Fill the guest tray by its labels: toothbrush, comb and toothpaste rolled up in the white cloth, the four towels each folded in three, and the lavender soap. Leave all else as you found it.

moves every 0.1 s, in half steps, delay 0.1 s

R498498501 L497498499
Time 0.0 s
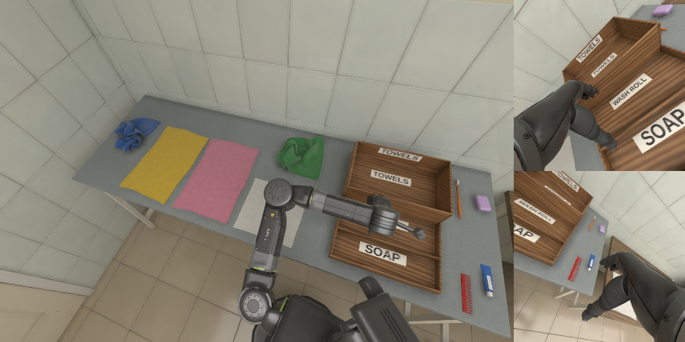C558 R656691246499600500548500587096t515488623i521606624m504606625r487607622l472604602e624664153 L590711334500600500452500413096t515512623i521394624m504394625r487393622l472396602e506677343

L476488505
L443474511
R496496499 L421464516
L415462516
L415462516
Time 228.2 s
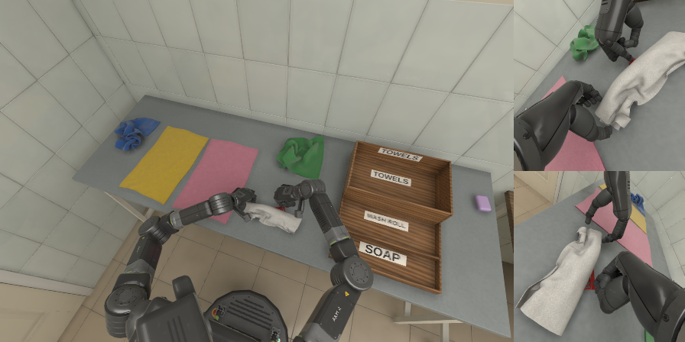C558 R509742363500600499408500539000t521544580i517548625m506543575r490540566l478539560e554695282 L471741362500600500441500419059t515490625i521417625m504416625r487415622l472413609e384720330

R499506498 L499502498
R499506498 L499502498
R499506498 L499504498
R499508498e500498500 L499504498
R501510497
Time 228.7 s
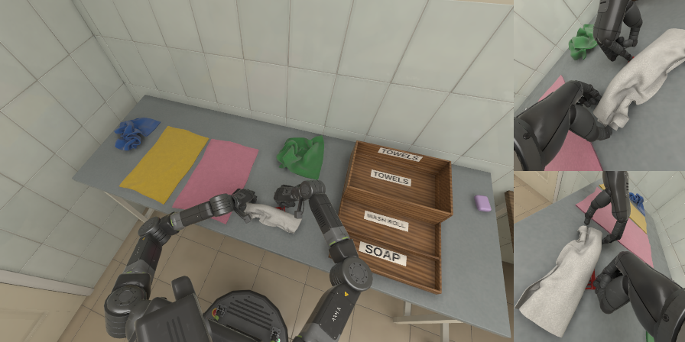C558 R509743363499600500408500539000t521544580i517546624m506543575r490540566l478539560e554695283 L471742362500600500441500419060t515490625i521416625m504416625r487415622l472413609e384721329

hold
Ri499503501
hold
Ri499504501
Lt500497500i500504500m500504500r500504500l500504500
Lt500496500i500505500m500505500r500505500l500505500
Lt500496500i500505500m500505500r500505500
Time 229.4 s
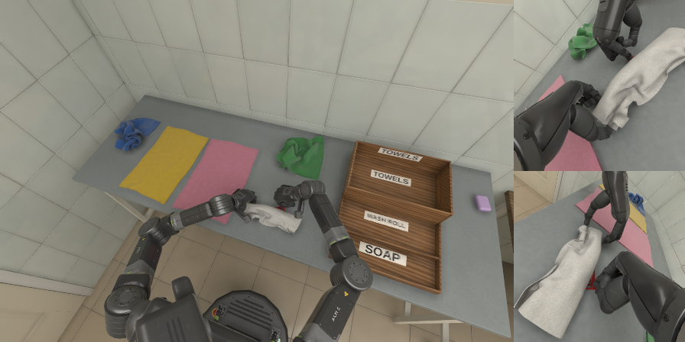C558 R509743363499600500408499539000t521544580i518546624m506543575r490540566l478539560e554695283 L471742362500600500441500419055t515488625i521419625m504419625r487418622l472416609e384721329

Lt500496500i500505500m500505500r500505500l500504500
Ri499505502 Lt500496500i500505500m500505500r500505500l500504500
Lt500496500i500505500m500505500r500505500l500504500
Ri499506502 Lt500496500i500505500m500505500r500506500l500504500
Ri499506502 Lt500496500i500505500m500505500r500506500l500504500
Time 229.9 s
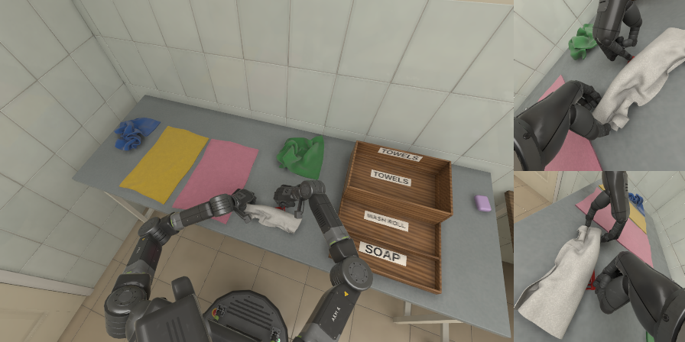C558 R509743363499600500408499539000t521544580i517546624m506543575r490540566l478539560e554695283 L471742362500600500441500419043t515483625i521426625m504425625r487425622l472422609e384721329

Lt500496500i500505500m500505500r500506500l500505500
Ri499506502 Lt500495500i500505500m500505500r500506500l500505500
Lt500495500i500505500m500505500r500506500l500505500
Ri499507502 Lt500495500i500505500m500505500r500506500l500505500
Lt500495500i500505500m500505500r500506500l500505500
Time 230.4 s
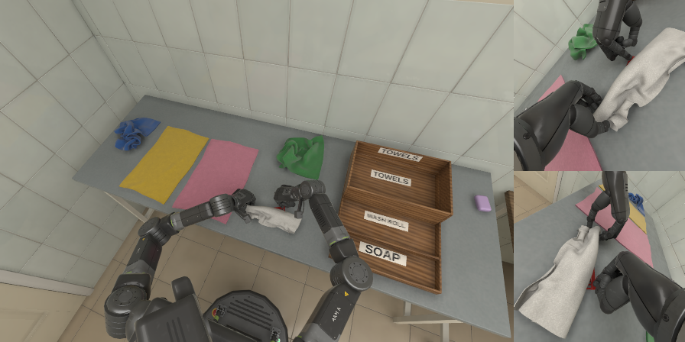C558 R509743363499600500408499539000t521544580i517547624m506543575r490540566l478539560e554695283 L471742362500600500441500419028t515476625i521434626m504434625r487435622l472430609e384721329

Lt500494500i500506500m500505500r500506500l500505500
Lt500494500i500506500m500505500r500506500l500506500
Lt500494500i500506500m500505500r500506500l501506500
Lt500494500i500506500m500505500r500506500l501506500
Ri498508502 Lt500494500i500506500m500506500r500506500l500506500
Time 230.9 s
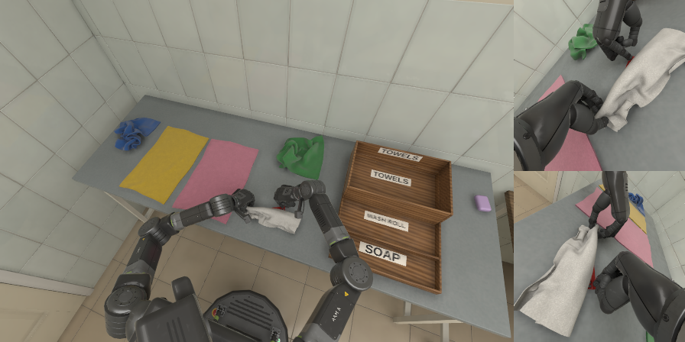C558 R509743363499600500408499539000t521544580i517547624m506543575r490540566l478539560e554695283 L471742362500600500441500419012t515468625i521442626m504441626r487445622l473438609e384721329

Lt500494500i500507500m500506500r500506499l500506500
Lt500493499i500508499m500506500r500506499l500506500
Lt500493499i500508498m500506499r500505500l500506500
Ri498509502 Lt500493500i500507498m500506500l500506500
Lm500505500l500505500
